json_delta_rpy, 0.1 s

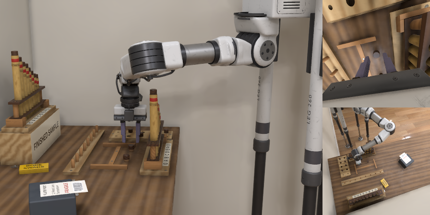R 571 -270 797, 0 0 -100, -94 33 0, 38. Base. Camera 898 1299 1308, -26 -93 -24, -96 27 -1

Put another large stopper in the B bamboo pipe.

{"arm": {"position": {"x": -0.4, "y": 0.1, "z": -6.3}}}
